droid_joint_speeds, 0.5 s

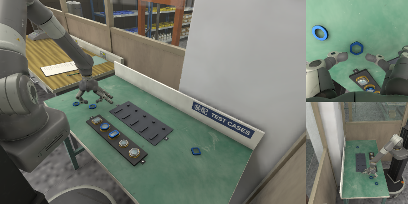R joints -39 49 -30 113 37 36 26, 530 119 33, -1 0 -100, 52 -85 0, 46, tips 0 -36 158, 30 125 157, 0 33 160, -30 124 157. Torso joints 827. Base. Camera -180 -493 685, 78 22 -58, 31 -95 6

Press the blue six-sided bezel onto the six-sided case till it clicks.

[0.01, 0.04, 0.02, -0.03, 0.02, -0.01, 0.01, 0.69, 0.000, 0.000, 0.000, 0.000, 0.000, 0.000, 0.000, 0.000, 0.000, 0.000, 0.000, 0.000, 0.000, 0.000, 0.000, 0.000]
